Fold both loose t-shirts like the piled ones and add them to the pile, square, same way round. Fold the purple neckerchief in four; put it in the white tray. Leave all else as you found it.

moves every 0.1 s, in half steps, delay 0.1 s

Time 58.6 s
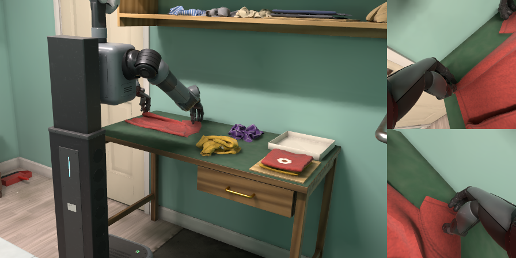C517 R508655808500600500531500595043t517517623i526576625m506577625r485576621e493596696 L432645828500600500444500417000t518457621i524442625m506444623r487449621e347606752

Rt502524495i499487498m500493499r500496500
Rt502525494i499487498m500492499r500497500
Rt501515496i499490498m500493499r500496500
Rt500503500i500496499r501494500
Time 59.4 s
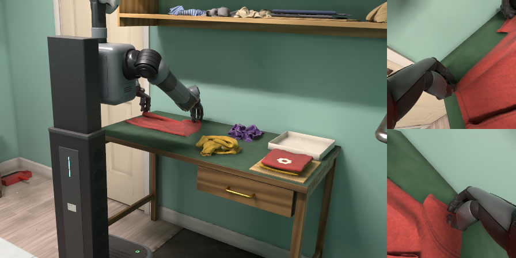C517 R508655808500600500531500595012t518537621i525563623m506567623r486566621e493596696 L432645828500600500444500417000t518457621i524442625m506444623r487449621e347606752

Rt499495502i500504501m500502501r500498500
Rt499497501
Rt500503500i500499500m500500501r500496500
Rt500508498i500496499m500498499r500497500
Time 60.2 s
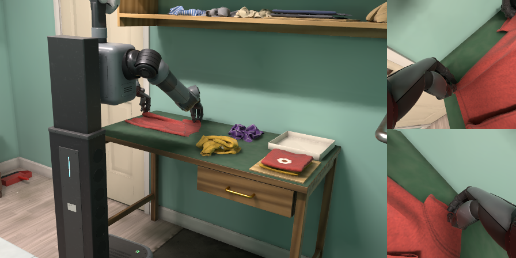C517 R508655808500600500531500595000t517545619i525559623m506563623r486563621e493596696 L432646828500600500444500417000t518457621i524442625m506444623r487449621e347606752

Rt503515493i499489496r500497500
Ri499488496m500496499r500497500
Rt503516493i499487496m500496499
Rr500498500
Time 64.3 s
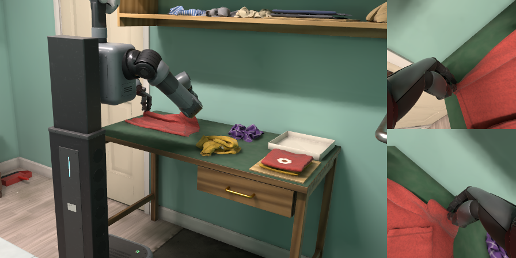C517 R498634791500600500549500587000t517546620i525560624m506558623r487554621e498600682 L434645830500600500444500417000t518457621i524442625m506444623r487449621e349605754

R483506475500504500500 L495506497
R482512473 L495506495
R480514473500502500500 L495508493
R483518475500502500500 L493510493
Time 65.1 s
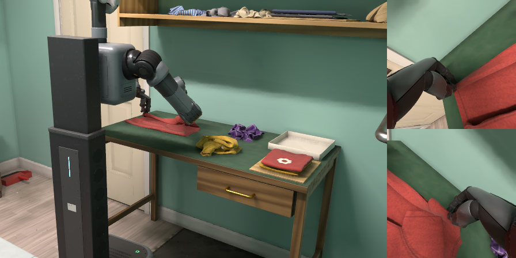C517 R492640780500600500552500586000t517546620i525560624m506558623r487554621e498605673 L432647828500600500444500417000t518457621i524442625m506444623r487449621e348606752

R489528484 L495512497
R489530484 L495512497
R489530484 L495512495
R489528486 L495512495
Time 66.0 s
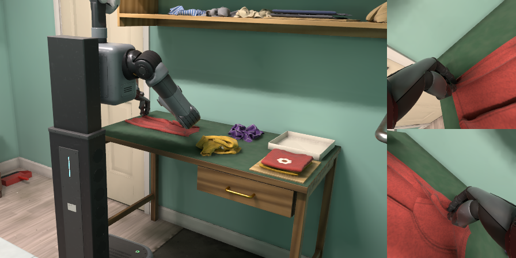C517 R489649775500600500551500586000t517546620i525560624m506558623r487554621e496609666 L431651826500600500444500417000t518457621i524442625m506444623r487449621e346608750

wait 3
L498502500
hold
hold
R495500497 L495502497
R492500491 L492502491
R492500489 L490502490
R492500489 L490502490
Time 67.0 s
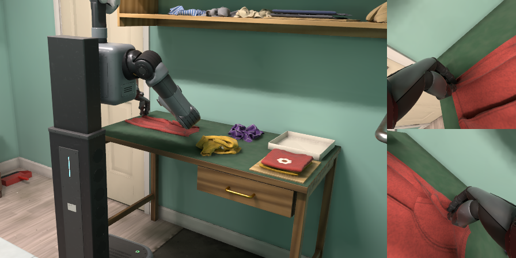C517 R488649774500600500551500586000t517546620i525560624m506558623r487554621e496609666 L431651826500600500444500417000t518457621i524442625m506444623r487449621e346608750

R492502491494502501500t502514493i499485495m500494498r500501500 L493500493496500503500t502482492i499515494m500505498r500498500
R493502495491500504500t501500500i499493498m500499500r500504500 L495500497493500505500t500496499i500506498m500501500r500495500
R496500499491500506500t500489503i500499500m500502501r499506500 L498500498489500506500t499508502i500498500m500496501r499493500
R498500498491500506500t500488503i500501500 L498500498489500506500t499509502m500497501r499494500
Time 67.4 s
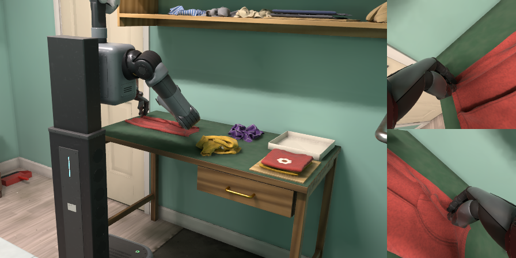C517 R487649772499600497552503585000t517545621i525559625m506558624r487555621e496609666 L429650824498600498444497417000t518458622i524442625m506444623r487447621e345608750

R496500499489500506500t500484502i500505500m500506501r499506500 L498500498489500506500t499513502i501494500m500493501r499492500
R496500499489500506500t500494501i500502500m500502500r500502500 L496500499491500506500t500505501i500498500m500498501r500497500
R498500498489500506500t500494500i500505500m500505500r500505500 L496500499491500506500t500506500i501494500m500494500r499494500
R498500498489500506500t500499500i500502500m500502500r500502500 L495500497489500506500t500501500i500499500m500499500r500498500
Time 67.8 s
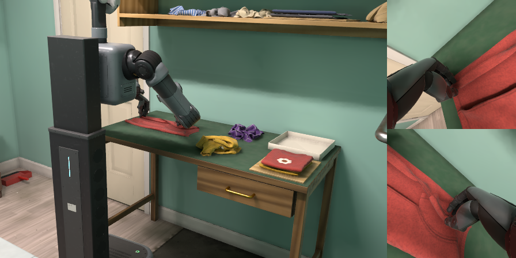C517 R486648771494599490551512585015t517530624i525562624m506562625r486562621e496608668 L429650823493599490444488418014t517469624i525438625m506438625r486439621e347606752

R496500499491500506500t500495500i501506500m500506500r499506500 L498498498489500506500t500506500i501494500m500494500r499493500
R496500499491500506500t500499500i500502500m500502500r500502500 L498500498491500506500t500501500i500499500m500499500r500498500
R496500499489500506500t500494500i501506500m500506500r499506500 L498500498491500508500t500506500i501494500m500494500r499494500
R495500497491500506500 L497500496491500506500t500505500i500495500m500495500
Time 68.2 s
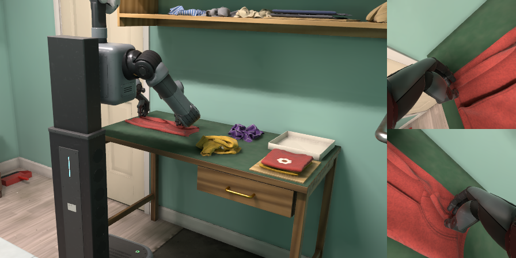C517 R486648771489598483551520584023t517527624i525567624m506567624r486567621e496607671 L428650822489598483445480419022t517473624i525434625m506434625r486433621e350605754

R492502489495500503500 L493502493493500504500
R484502479 L489502488
R478502474 L487502484r500499500
R478502474e505502475 L487500484
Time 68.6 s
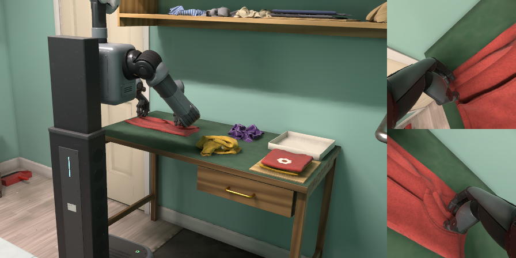C517 R484648768487597478550526583031t517523624i526571625m506571625r485571621e495608671 L427650820486597478446474420032t517477624i526429625m506429625r485429621e350604755

R481502475 L487502484
R481502475 L489504486
R479504476 L487504486
R479502476 L487502484
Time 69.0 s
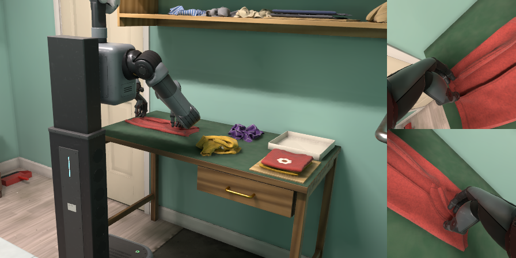C517 R480648762487597478550525583032t517523624i526571625m506571625r485571621e496609666 L425650817486597479445474420032t517478624i526429625m506429625r485429621e347606753

R479502476 L487502484
R481502475 L489502484
R480504473 L489502486
R481502475 L487502486
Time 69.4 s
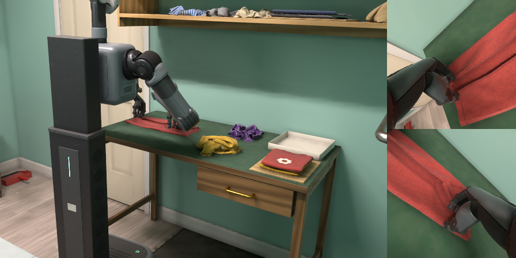C517 R476649757487597478550525583032t517523624i526571625m506571625r485571621e495610662 L423650813486597479446474420032t517478624i526429625m506429625r485429621e344607751

R482494479 L489492488
R485484487 L492484491
R489482488 L495478493
R491482487 L495476495
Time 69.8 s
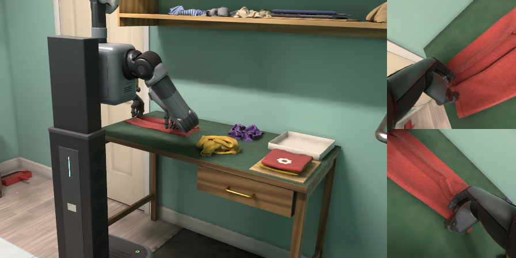C517 R472647752487597478550525583032t517523624i526571625m506571625r485571621e494611658 L421648811486597479445474420032t517478624i526429625m506429625r485429621e342608749

R489480488 L495476495
R489480488 L495476495
R493488493 L495486497
hold
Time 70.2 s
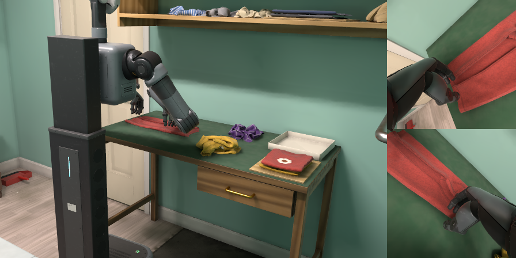C517 R471643749487597478550525583032t517523624i526571625m506571625r485571621e494611657 L420642809486597479446474420032t517478624i526429625m506429625r485429621e341607749

L498502500
hold
R498500502
R505500517498508500500
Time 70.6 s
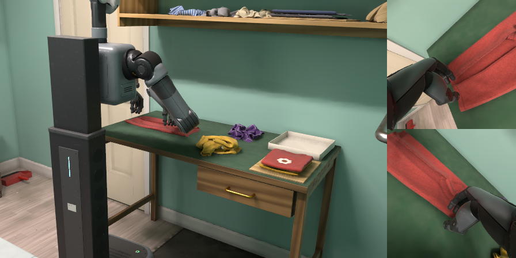C517 R471642749487597478550526583032t517523624i526571625m506571625r485571621e494611657 L420642809486597478446474420032t517478624i526429625m506429625r485429621e341607749

R515500536496516503500
R521500545496520503500
R523500544496522503500
R521500545496522503500e499494537
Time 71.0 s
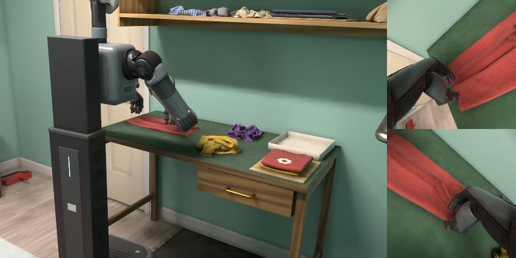C517 R473642755483596477557528577032t517523624i526571625m506571625r485571621e493611664 L420642809486597478446474420032t517478624i526429625m506429625r485429621e341607749

R521500543496520503500
R521500545498520502500
R521500545498520502500
R521500545496520503500
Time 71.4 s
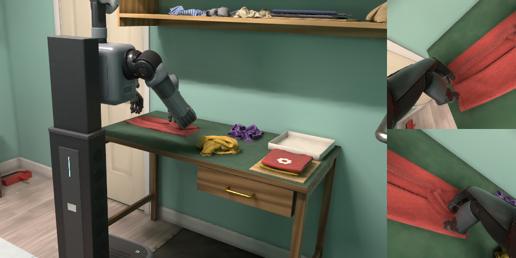C517 R478642765477595478568531566032t517523624i526571625m506571625r485571621e492610673 L420642809486597479446474420032t517478624i526429625m506429625r485429621e341607749

R521500543496520503500
R520504541498512502500
R522510540
R522514538
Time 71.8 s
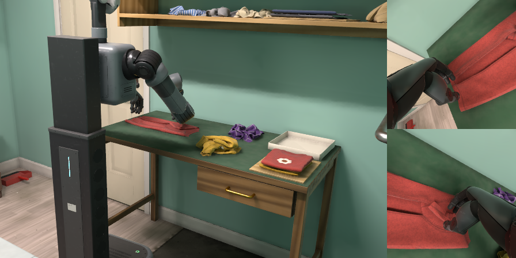C517 R483642774473594479575535556032t517523624i526571625m506571625r485571621e490607682 L420642809486597478446474420032t517478624i526429625m506429625r485429621e341607749

R522516536
R513518524
R504520509
R498522500
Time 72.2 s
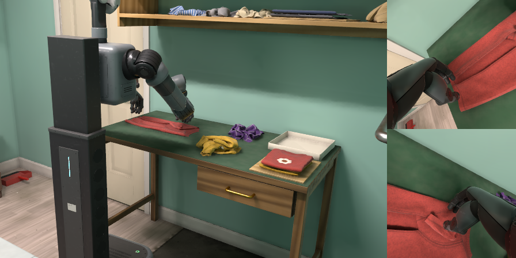C517 R488645781472594479575535556032t517523624i526571625m506571625r485571621e489605688 L420642809486597478446474420032t517478624i526429625m506429625r485429621e341607749

R496522499
R489516494
R481508485
R476502482
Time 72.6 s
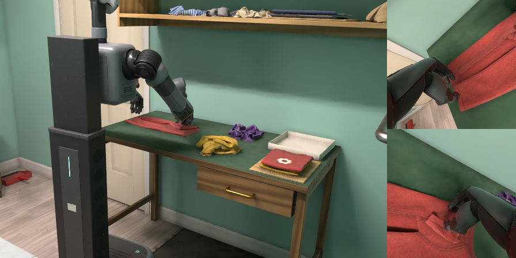C517 R487649780473594479575534556032t517523624i526571625m506571625r485571621e489606687 L420642809486597478446474420032t517478624i526429625m506429625r485429621e341607749

R474500481
R474500481500502500500
R474502481e504508481
R474502483
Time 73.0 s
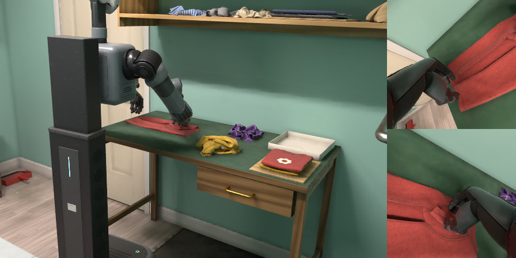C517 R482649776473594480575534556032t517523624i526571625m506571625r485571621e487608683 L420642809486597478446474420032t517478624i526429625m506429625r485429621e341607750

R476502482
R476502482
R474502483
R474502483
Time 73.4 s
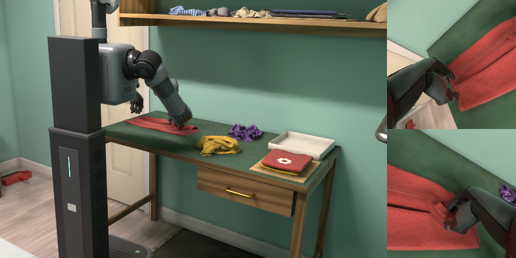C517 R477649772473594480576534556032t517523624i526571625m506571625r485571621e487610680 L420642809486597478446474420032t517478624i526429625m506429625r485429621e341607750

R474502483
R474502483
R474502481
R474502483
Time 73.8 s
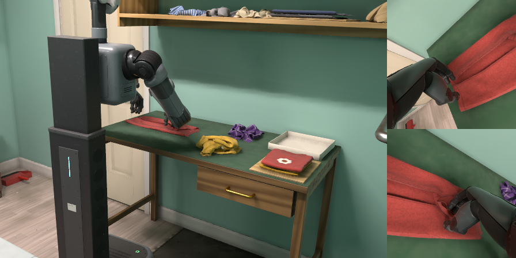C517 R472649768473594480576534556032t517523624i526571625m506571625r485571621e486612678 L420642809486597478446474420032t517478624i526429625m506429625r485429621e341607750

R476502482
R476502482
R474502483
R474502483
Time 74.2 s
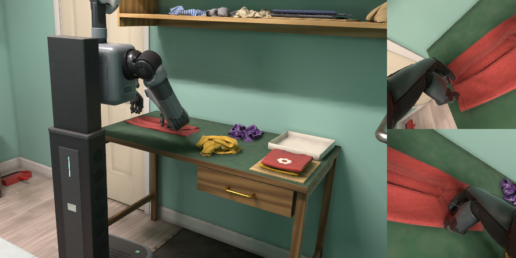C517 R467649764473594480576534556032t517523624i526571624m506571625r485571621e484614675 L420642809486597478446474420032t517478624i526429625m506429625r485429621e341607750

R476500482
R482486483
R487470484
R491462484
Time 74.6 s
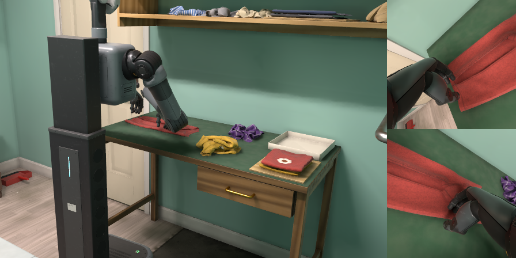C517 R462648760472594480575534556032t517523624i526571625m506571625r485571621e483615672 L420642809486597478446474420032t517478624i526429625m506429625r485429621e341607750

R491462485
R494476491
hold
hold
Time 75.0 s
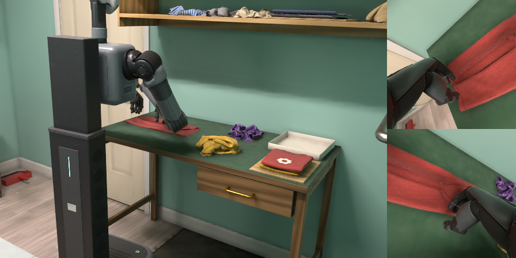C517 R461641757472594480576534556032t517523624i526571625m506571625r485571621e482615672 L420642809486597478446474420032t517478624i526429625m506429625r485429621e341607750

hold
R511500506504486497500t500498500i500502500m500502500r500502500e524490489 L508500488502510498500t500502500i500498500m500498500r500499500
R525498511507474496500t500496500i500504500m500504500r500504500 L518498476503518495500t500504500i500496500m500496500r500496500
R529498513508468498500 L523496471503522495500
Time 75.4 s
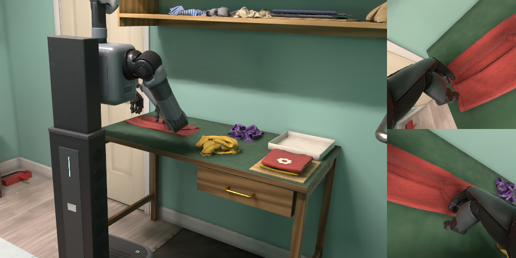C517 R462641758474594479574533559032t517522624i526571625m506572625r485572621e484615672 L421642808486597479443475422033t517478624i526429625m506429625r485428621e340607749

R529498513508468498500 L525496473503524495500
R529498513509468496500 L523498473503524493500
R531498514509468496500 L523498473503522493500
R531498512510470498500 L521498471503522493500
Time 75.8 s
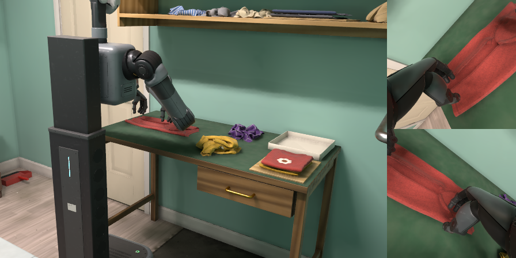C517 R469640760480596480558528577039t517519624i526575625m506575625r485575621e491611669 L426641802486598484430479432040t517481624i526425625m506425625r485425621e340608748

R531498512510470498500 L523498471503522493500
R531498512509468496500 L523498473503522493500
R529498513507468496500 L523496473503524493500
R529498513508470498500 L523498473503524493500
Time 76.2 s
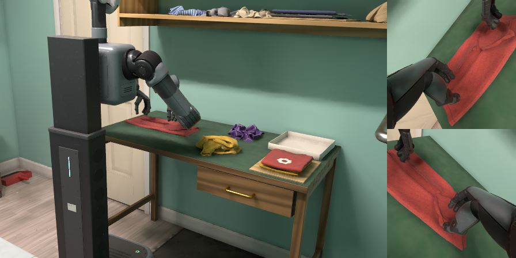C517 R476640763487598483538521590039t517519624i526575625m506575625r485575621e497608665 L431640796489599489419484444040t517481624i526425625m506425625r485425621e339609747

R531498512510470498500 L521498473503522495500
R531498510509468496500 L521496471503522495500
R531498510507468496500 L523496471503522493500
R531498512508470498500 L521498473501522494500
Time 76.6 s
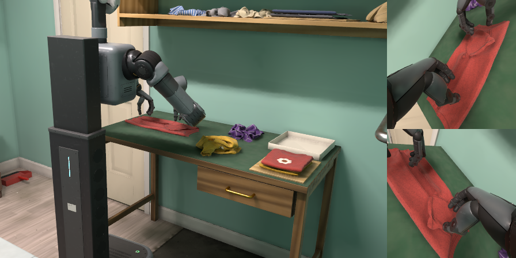C517 R483639766492599486517515598039t517519624i526575625m506575625r485575621e502604662 L437639790491599493410489459040t517481624i526425625m506425625r485425621e339609747

R529498513510470498500 L521498473501522494500
R531498512509470496500 L523498473503522493500
R531498512509468496500 L523498471503524493500
R531498512508468498500 L523496473503524495500
